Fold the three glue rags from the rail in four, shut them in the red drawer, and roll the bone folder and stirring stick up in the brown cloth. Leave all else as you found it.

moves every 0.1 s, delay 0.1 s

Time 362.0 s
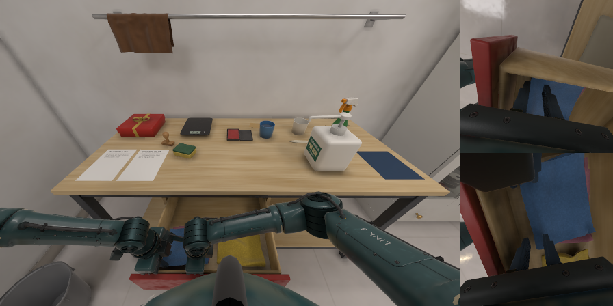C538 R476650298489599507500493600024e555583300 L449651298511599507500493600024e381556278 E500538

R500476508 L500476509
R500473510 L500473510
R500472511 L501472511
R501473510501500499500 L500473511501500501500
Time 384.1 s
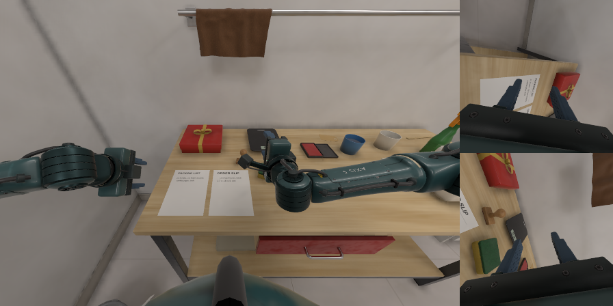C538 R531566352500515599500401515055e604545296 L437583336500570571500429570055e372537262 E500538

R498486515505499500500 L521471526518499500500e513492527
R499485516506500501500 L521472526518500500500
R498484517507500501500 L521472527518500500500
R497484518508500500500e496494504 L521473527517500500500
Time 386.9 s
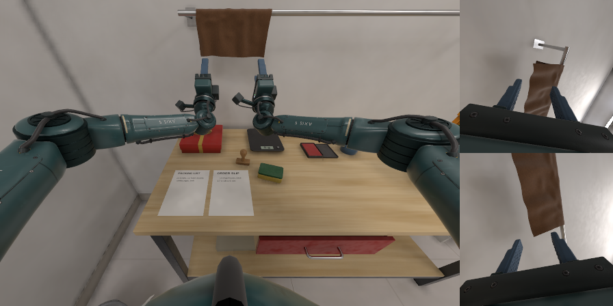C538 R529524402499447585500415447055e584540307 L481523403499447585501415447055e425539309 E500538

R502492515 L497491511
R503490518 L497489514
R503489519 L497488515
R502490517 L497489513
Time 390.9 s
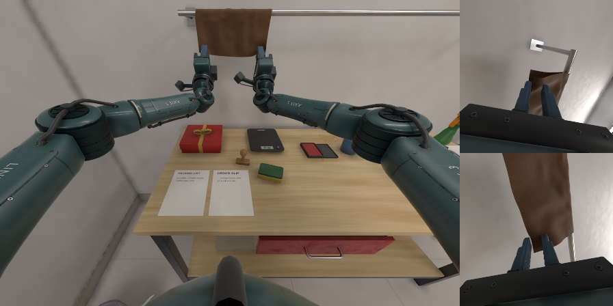C538 R530513418499447585500415447016e572537310 L480512417499447585501415447015e434536311 E500538

R500500500500500500495 L500500500500500500495
hold
R500500500500500500497 L500500500500500500497
hold
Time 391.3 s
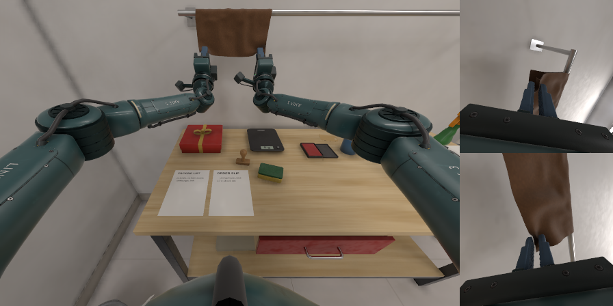C538 R530513418499447585500415447008e572537310 L480512417499447585501415447007e434536311 E500538

R500500500500500500497 L500500500500500500497
hold
hold
hold
R500500500500500500497 L500500500500500500497
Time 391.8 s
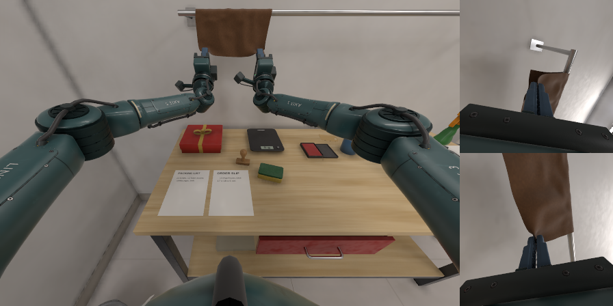C538 R530513418499447585500415447004e572537310 L480512417499447585501415447002e434536311 E500538

hold
hold
L500500500500500500504
hold
R500500500500500500504
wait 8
R500499497499500500500 L500499497499500500500
R500497493 L500498494498500500500e493494499
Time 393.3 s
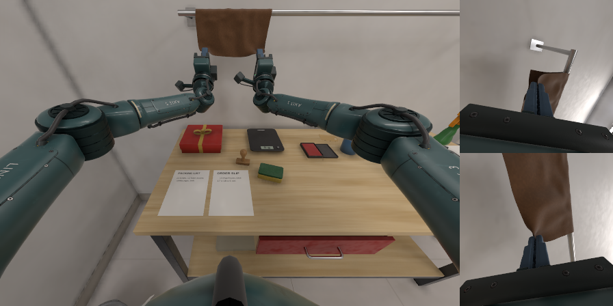C538 R530513418499448585501415448002e573537310 L480512416499447585501415447002e433536311 E500538

R500495489498500500500e513491496 L499496491498500500500e489491497
R501494486497500500500 L499496489497500500500
R501493485497500500500 L499495487496500500500
R501493484497500500500 L499495485496500500500
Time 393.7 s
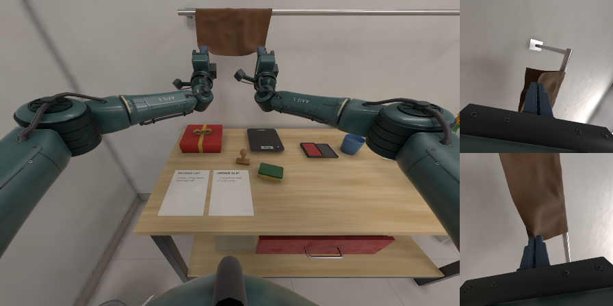C538 R530510413499451587501413451002e579534308 L479510412499451587501413451002e428532309 E500538

R500493484497500499500 L500494485497500499500
R500494483496500499500 L500494485497500499500
R501493483496500500500 L500494485496500500500
R501493483496500500500 L500494484496500500500
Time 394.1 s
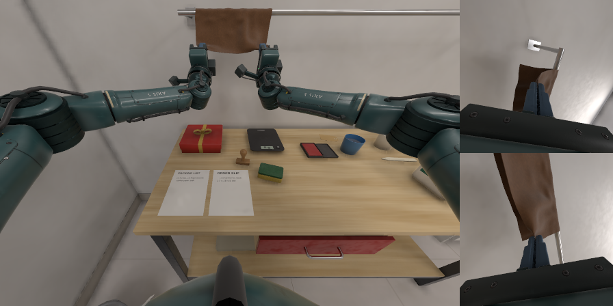C538 R531508406499456590500410456002e586530305 L479508405499456590500410456002e422529308 E500538

R500493482495499500500e513488493 L500493483495500500500
R500492482494500500500e512485492 L500493482494500500500
R500491481493500500500 L500491481493500500500
R500491480493500500500 L500491481492499500500e490484492
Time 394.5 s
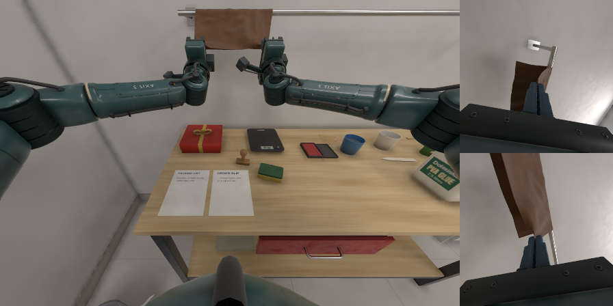C538 R530505398499463593500407463002e591525302 L479505397499463593500407463002e417525305 E500538

R501490480493500500500 L501491481492499500500e492483492
R501490480493500500500 L501491480493500500500
R501491480492500500500 L500492479493500499500
R500493479492500500500 L500492479493500499500
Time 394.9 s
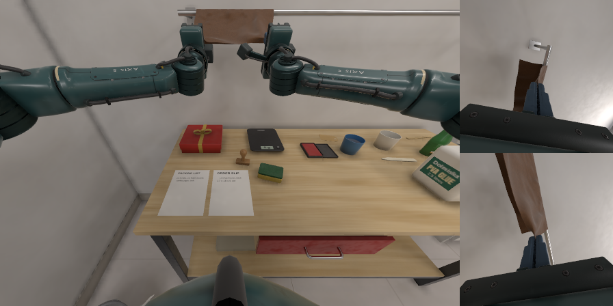C538 R531501389499473596500404473002e596520298 L480501389499473596500404473002e413519302 E500538

R500495479493500500500 L500495479493500500500
R500497479493500499500 L500497479492500500500
R501499479491500499500e507486490 L500499479491500500500e494487492
R500501478490500500500e506485489 L501500478490500500500e495486492
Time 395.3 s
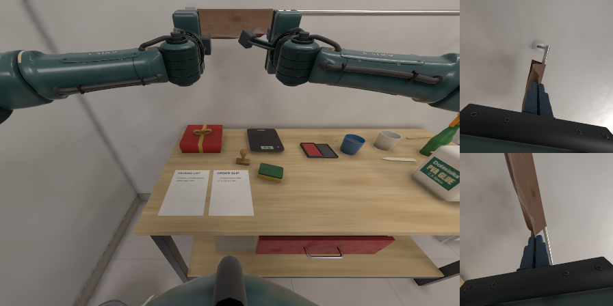C538 R531500380498484599500401484002e599515294 L480500380499484599500401484002e410515298 E500538

R501502477489500500500 L500502477489500500500
R501503477489501500500 L500503477488500500500
R500502477489500500500 L500502476489499500500
R500502477489500500500 L501502476489499500500
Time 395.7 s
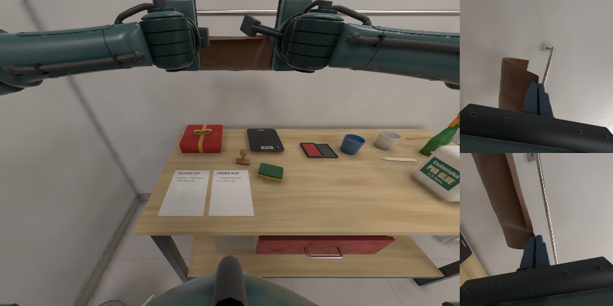C538 R531501371499500600500400500002e601511290 L480501370499500600500400500002e408510295 E500538

R501502477488500500500 L501503477489500499500
R501502478488500499500 L500502478488500499500
R500503479488500499500 L499502479488500500500
R500504481488501500500 L500504480488500500500e500489493
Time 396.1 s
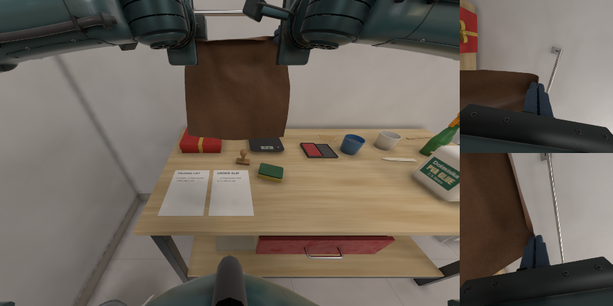C538 R531502361498517599499401517002e602507287 L480502360499517599500401517002e408507293 E500538

R500508482486501500500 L500508482486500500500
R500512482484500500500 L500512483484500500500
R501517483483500500500e500493495 L501517483482500500500
R501522484483500499500 L501522483482500499500
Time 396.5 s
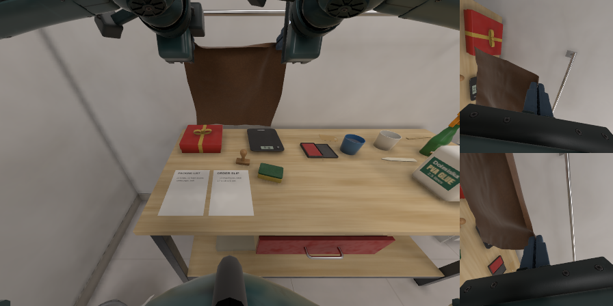C538 R531507353499537593500407537002e602504285 L480507353499538593500407538002e408504291 E500538

R501526484482500499500 L501526484483499499500
R500528485483500500500 L500528486483499500500
R500524489486500500500 L500524489486500500500
R500518492490500500500 L500517491490500500500
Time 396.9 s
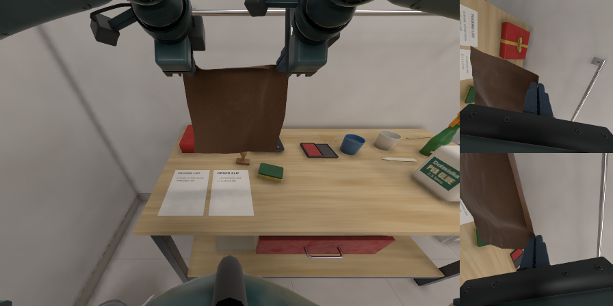C538 R531517347499558582499418558002e602504286 L480517347499558582499418558002e409505293 E500538

R500509496494500500500 L500510495495500500500
L501503498498500500500
R500500500
hold
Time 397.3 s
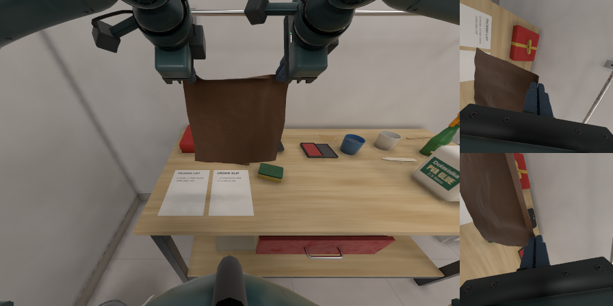C538 R531519346499562579499421562002e602505286 L480519346499562579499421562002e409506293 E500538

hold
L500500501
hold
L499501502
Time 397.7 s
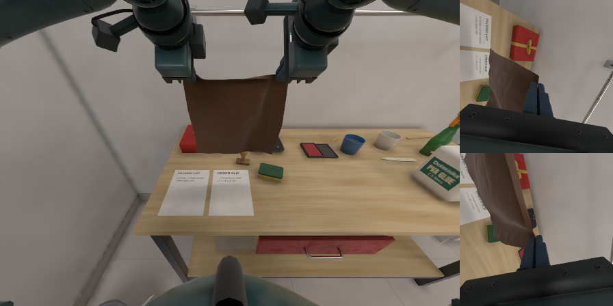C538 R531519346499562579499421562002e602505286 L480519346499562579499421562002e409506293 E500538

hold
hold
hold
hold
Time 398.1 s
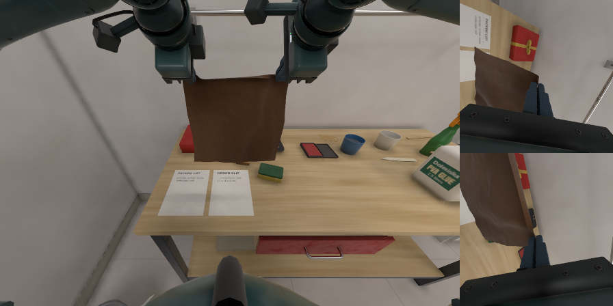C538 R531519346499562579499421562002e602505286 L480520346499562579499421562002e409506293 E500538

hold
hold
hold
hold
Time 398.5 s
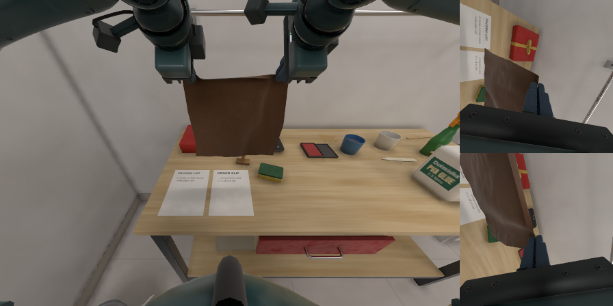C538 R531519346499562579499421562002e602505286 L480520346499562579499421562002e409506293 E500538

B500498500
B499496500
B498492500
B497489500
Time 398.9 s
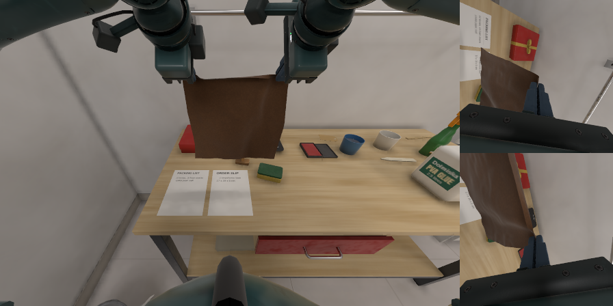C538 R531519346499562579499421562002e602505286 L480520346499562579499421562002e409506293 E500538

B497486500
B496484500
B496481500
B495479500
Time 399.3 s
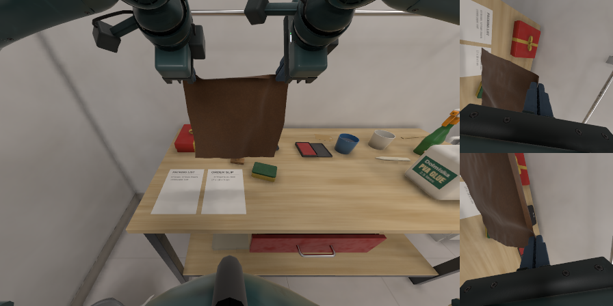C538 R531519346499562579499421562002e602505286 L480520346499562579499421562002e409506293 E500538

B495476500
B494474500
B493471500
B493469500
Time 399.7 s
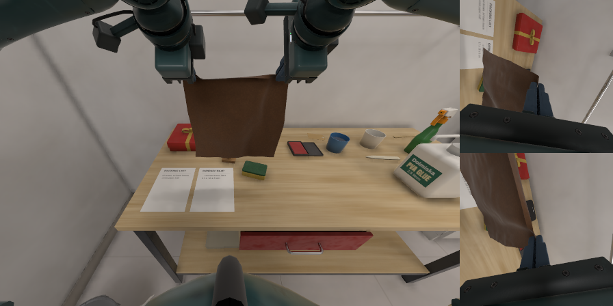C538 R531519346499562579499421562002e602505286 L480520346499562579499421562002e409506293 E500538

B493467500
B492465500
B491464500
B491462501
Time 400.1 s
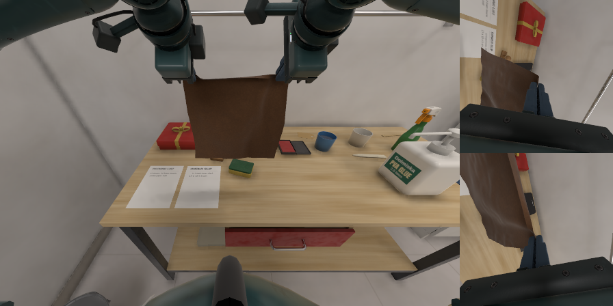C538 R531519346499562579499421562002e602505286 L480520346499562579499421562002e409506293 E500538

B491461501
B491460500
B491460500
B491459500
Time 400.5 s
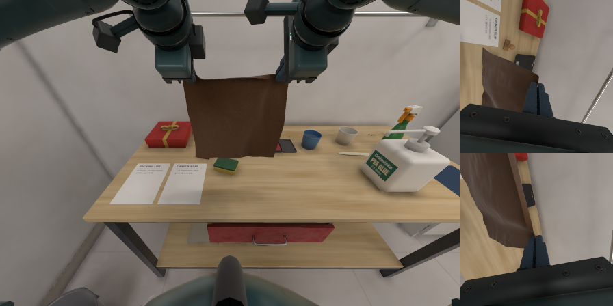C538 R531519346499562579500421562002e602505286 L480520346499562579499421562002e409506293 E500538

B491459500
B491459500
B490459500
B490459500
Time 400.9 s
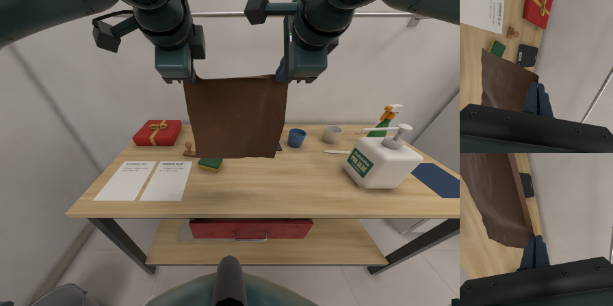C538 R531519346499562579499421562002e602505286 L480520346499562579499421562002e409506293 E500538

B491459500
B491460500
B491461500
B491463500
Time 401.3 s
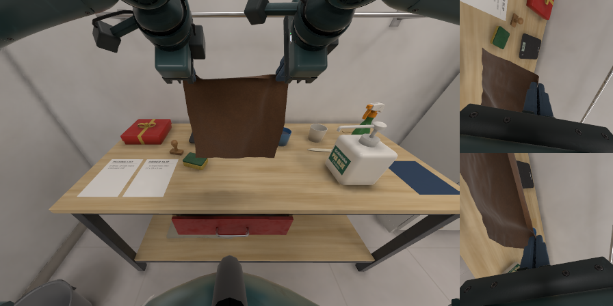C538 R531519346499562579499421562002e602505286 L480520346499562579499421562002e409506293 E500538

B492464500
L500500500 B492466500
B493467500
B493469500
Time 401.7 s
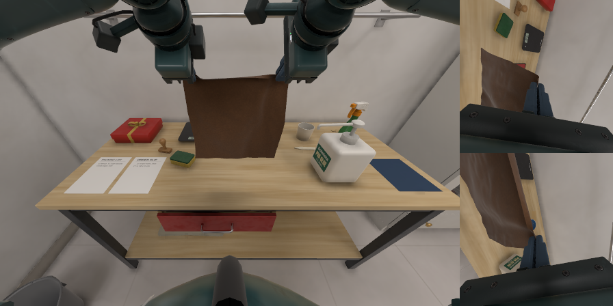C538 R531519346499562579500421562002e602505286 L480520346499562579499421562002e409506293 E500538

B494471500
B494474501
B494476501
B495479500
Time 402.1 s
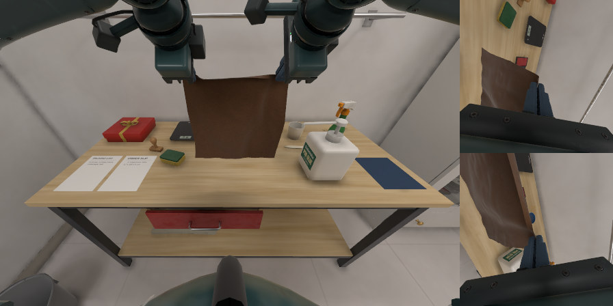C538 R531519346499562579499421562002e602505286 L480520346499562579499421562002e409506293 E500538

B496481500
B497484500
B497487500
B497490500
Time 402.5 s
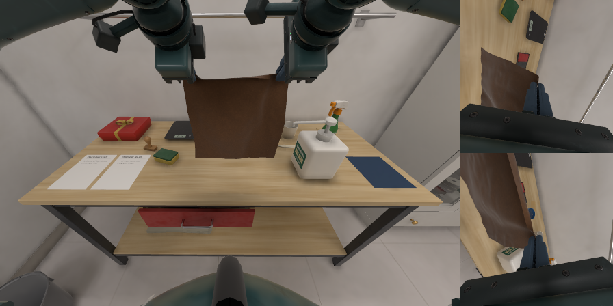C538 R531519346499562579500421562002e602505286 L480519346499562579499421562002e409506293 E500538

B498493500
B499496500
hold
hold
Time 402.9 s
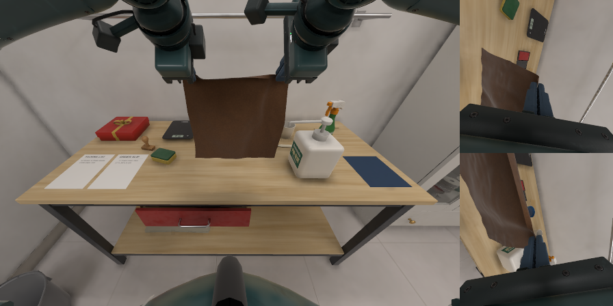C538 R531519346499562579500421562002e602505286 L480520346499562579499421562002e409506293 E500538

hold
hold
hold
hold
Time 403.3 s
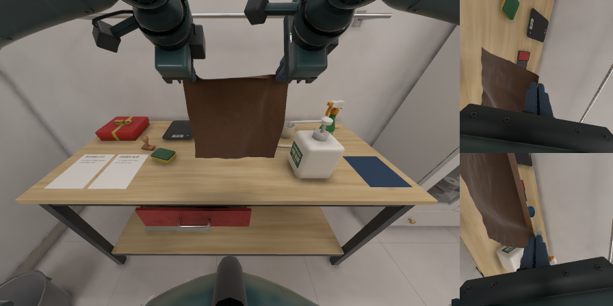C538 R531519346499562579500421562002e602505286 L480520346499562579499421562002e409506293 E500538

hold
hold
hold
hold
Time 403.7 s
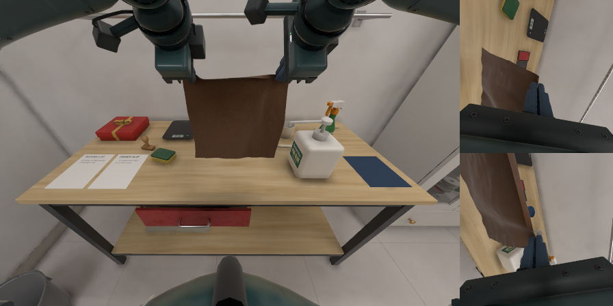C538 R531519346499562579499421562002e602505286 L480520346499562579499421562002e409506293 E500538

hold
hold
R499505507499500500500 L499505507499500500500
R497510515498500500500 L497510516498500500500
R495517526497501500500 L495517527497501500500
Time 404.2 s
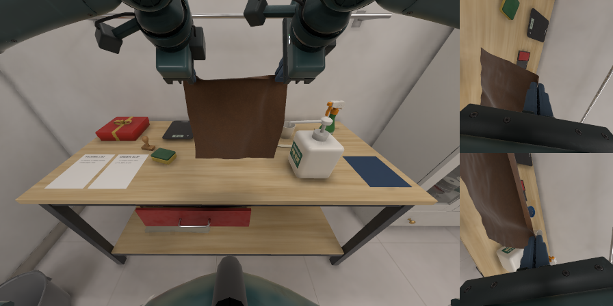C538 R530521349499563578500422563002e601506288 L479521349499563578499422563002e409507294 E500538

R494520532496501500500 L493521532496501500500
R493523534496501500500 L493523534496501500500
R494522533496501500500 L494522534496501500500
R494521532496500500500 L494522533496501500500
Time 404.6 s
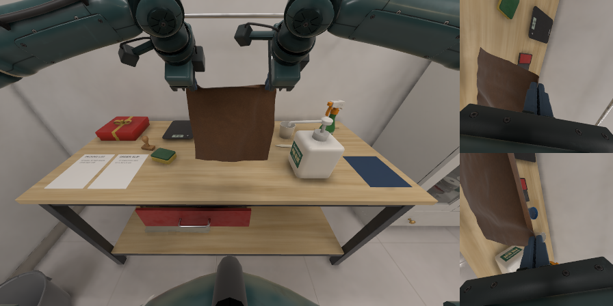C538 R528530363500567574501426567002e595510294 L477530363500567574500426567002e409514298 E500538

R495521532496500500500e485508512 L494521533496501500500
R494521534497500500500 L494520535497500500500
R494520536498500500500 L494520536498500500500e509509508
R494520537498500500500 L494521537498500500500e510510508
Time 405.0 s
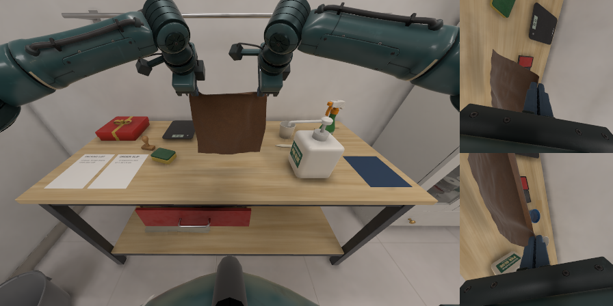C538 R526539377500571570501430571002e588514300 L474539378500571570501430571002e412519301 E500538

R494520535498500500500 L494520535498500500500e513509509
R495520530498500500500 L495520530498500500500
R496519524498500500500 L496518523498500500500
R497518513 L498518512498500500500
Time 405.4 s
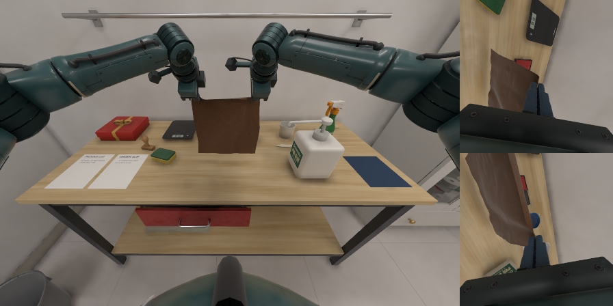C538 R524547390501574568501432574002e580519305 L472547390500573568501432573002e417523304 E500538

R498517502499500500500 L499518503
R500516493 L500517493
R500517487 L500516487
R500517484 L500516484
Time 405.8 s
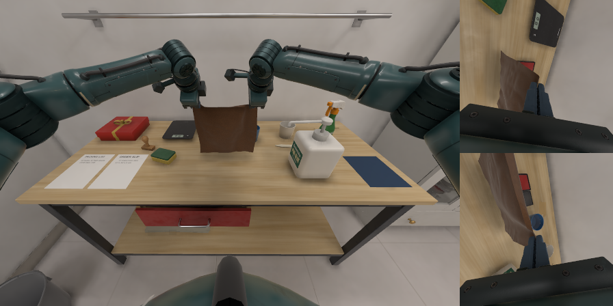C538 R523555389501574567501433574002e581522305 L472554389500574567501433574002e415527305 E500538

R500515483 L500516483
R501514482 L500515482
R500514481e511500496 L500514481
R500514480 L500513480
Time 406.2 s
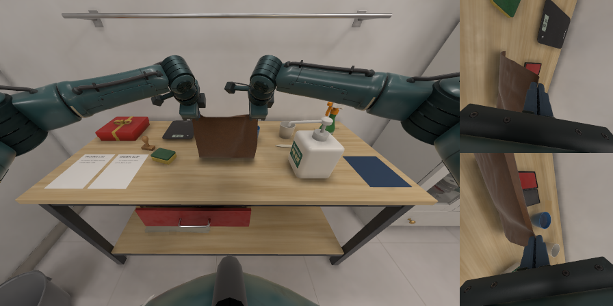C538 R523561381501574567501433574002e586524304 L472561381500574567501433574002e410529303 E500538

R500513479 L499513480
R500514479 L500514480
R500514480 L500514480
R500514481 L500514480e491502495
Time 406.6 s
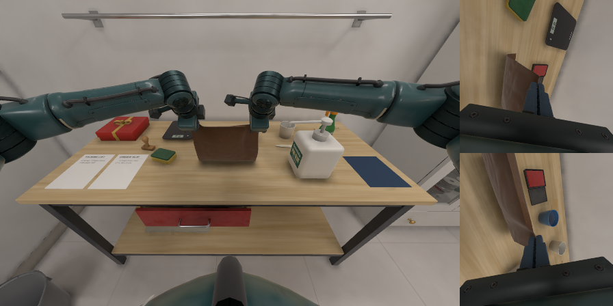C538 R523567373501574567501433574002e590525303 L472567373500574567501433574002e406532301 E500538

R500513481 L500514480
R500514481 L500514481
R500514481 L500515481
R500515481 L500514481
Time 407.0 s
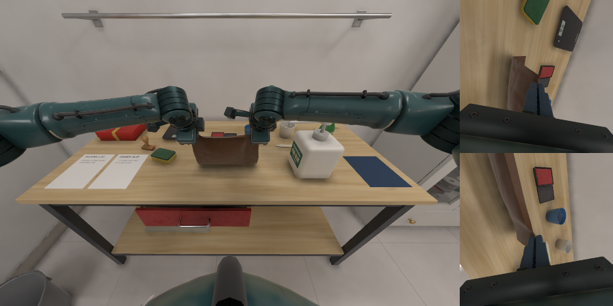C538 R523572365501574567501433574002e593527302 L472572365500574567501433574002e402533299 E500538

R500515481 L500514481
R500515481e505501498 L500515482
R500515482 L500516482
R500515482 L500516482
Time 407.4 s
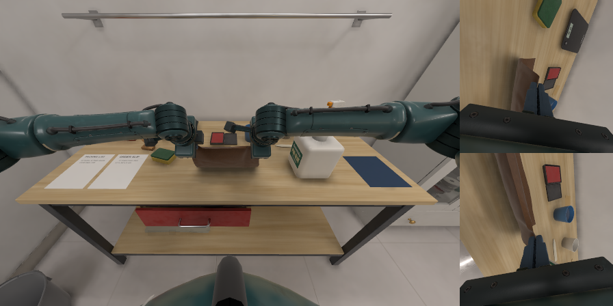C538 R523579357501574567501433574002e594529301 L472579357500574567501433574002e400536298 E500538

R500516482499500500500 L500516482
R500517482 L500516483
R500517483 L500517483
R500517484 L500518483
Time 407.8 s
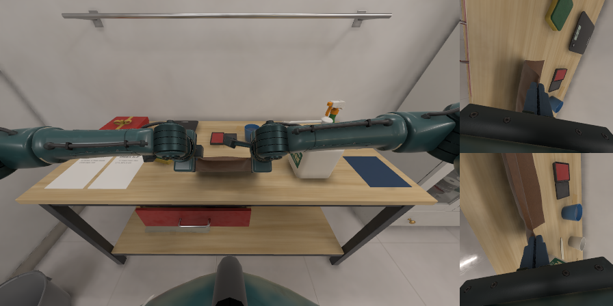C538 R523585349501574567500433574002e595532301 L472585350500574567501433574002e398539297 E500538

R500518484 L500518484
R500518483 L500518484e497506499
R500518484 L500518484
R500518485 L500517484
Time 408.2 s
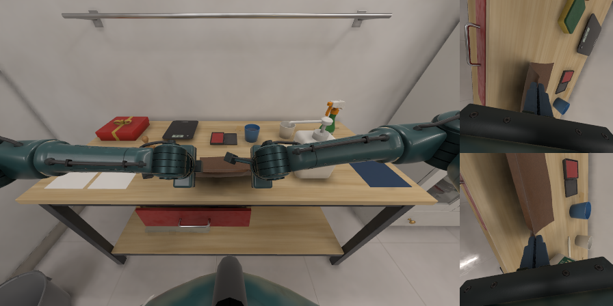C538 R523593343501574567501433574002e595536302 L472593343500574567501433574002e398542297 E500538

R499518485 L500518485
R499517485501500501500 L500518486
R500517485 L500518486501500500500
R501518486501500500500 L500518486
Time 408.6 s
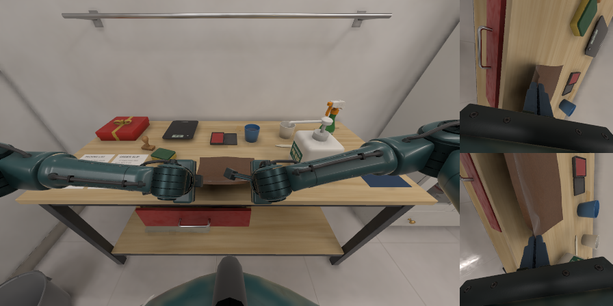C538 R523600337500574568501432574002e595541302 L472600337500574568500432574002e398547296 E500538

R500518487e495509502 L500518486501500500500e500508500
R500517487501500500500 L500517487501501500500e500510499
R499515487502500500500 L500515488502501500500e501511499
R500514488502500500500 L500513488502500500500
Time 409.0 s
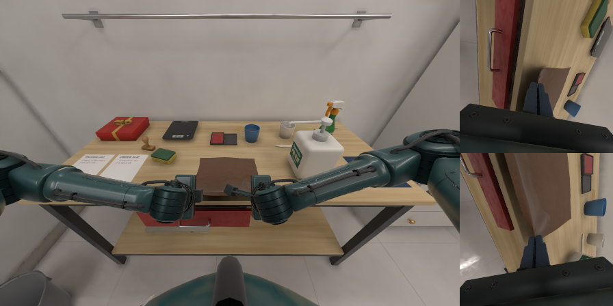C538 R523607331501572569501431572002e593545303 L471607332501572569501431572002e398551296 E500538

R500511489502500500500 L500511489502500500500
R500510490502500500500 L500510490502500500500
R500509490503500500500 L500509490503500500500
R500508490503500500500 L500508490503500500500
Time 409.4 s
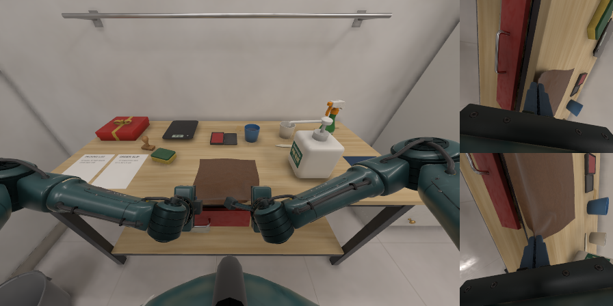C538 R523612327501570572501428570002e592550303 L471612327501570572501428570002e399556296 E500538

R500506491503500500500 L500507491503500500500
R500505492502500500500 L500505493
R500503495 L500503495502500500500
R500502498501500500500 L500501497
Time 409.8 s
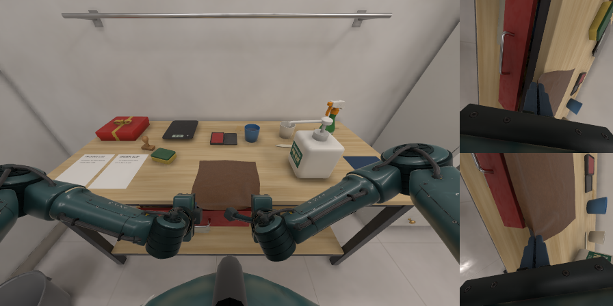C538 R523614324500567574501426567002e590553304 L471614324501567574501426567002e399559295 E500538

R500501499
hold
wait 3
R500499500 L500500499
hold
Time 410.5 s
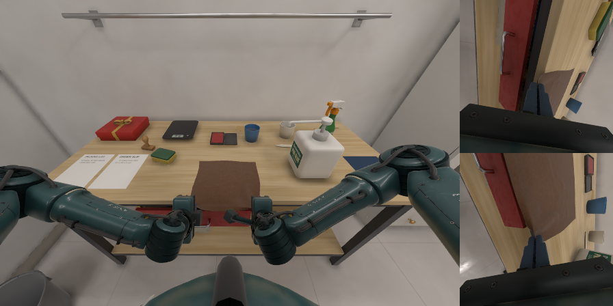C538 R523614323501567574501426567002e590553304 L471614324501567574501426567002e399559295 E500538

hold
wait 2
R500500501500500500528 L500500500500500500528
hold
hold
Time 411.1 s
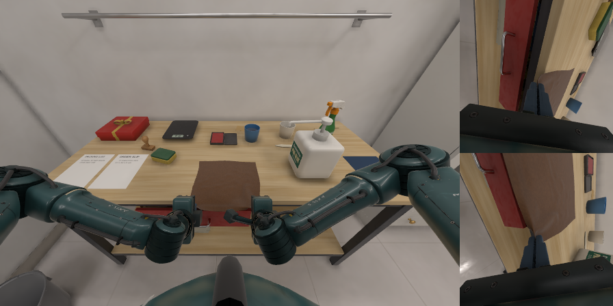C538 R523614324501567574501426567009e590553304 L471614324501567574501426567010e399559295 E500538

hold
hold
hold
hold
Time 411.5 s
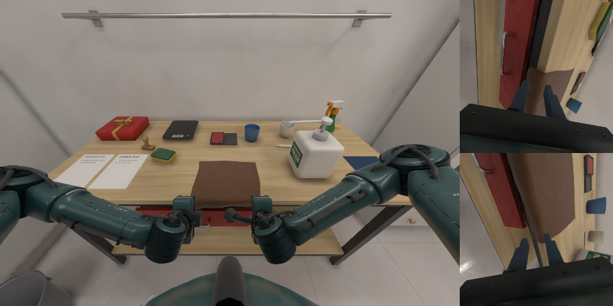C538 R523614324501567574501426567030e590553304 L471614324501567574501426567030e399559295 E500538

hold
hold
hold
R500500498 L500500498
